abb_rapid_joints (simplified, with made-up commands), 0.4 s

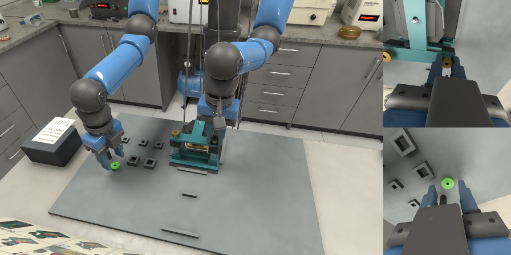R joints 1 29 63 0 -91 -75, 606 -224 936, 0 0 -100, 96 -27 0, 44. L joints -19 21 88 0 -109 -165, 533 62 1010, 0 0 -100, 6 100 0, 21. Torso joints 824. Base. Camera 958 93 1445, -71 -16 -68, -21 98 -1
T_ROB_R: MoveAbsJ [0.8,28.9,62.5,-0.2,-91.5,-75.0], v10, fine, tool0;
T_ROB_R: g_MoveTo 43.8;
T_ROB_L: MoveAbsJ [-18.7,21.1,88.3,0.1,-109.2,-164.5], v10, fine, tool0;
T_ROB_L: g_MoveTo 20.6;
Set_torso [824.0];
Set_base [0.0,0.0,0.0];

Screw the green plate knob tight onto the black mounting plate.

T_ROB_R: MoveAbsJ [0.8,29.0,62.4,-0.2,-91.4,-75.0], v10, fine, tool0;
T_ROB_L: MoveAbsJ [-18.7,21.2,88.0,0.1,-108.9,-167.1], v10, fine, tool0;
T_ROB_L: g_MoveTo 35.6;
Set_base [0.2,0.0,0.0];
